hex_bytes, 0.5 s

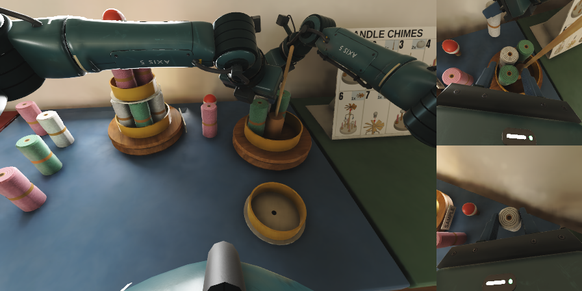R 133 263 622, -45 70 55, 78 0 63, 44. L 99 232 426, 37 70 61, 85 0 -52, 55. Base. Head 1 43. Camera 394, 0 68 73, 100 0 0

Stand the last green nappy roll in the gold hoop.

9177752D886D7FA7949F968C46E4EF80080080080C800800800800800
